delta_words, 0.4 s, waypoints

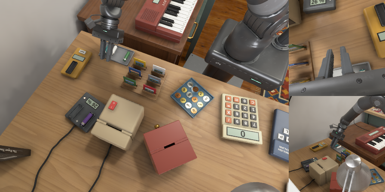R -155 564 410, -22 79 -57, -91 4 40, 17. Camera 633, 1 92 39, 100 -1 0

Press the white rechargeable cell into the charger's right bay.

R right 16 down 23 away 76 tipnear 10 ccw 3 tipleft 6
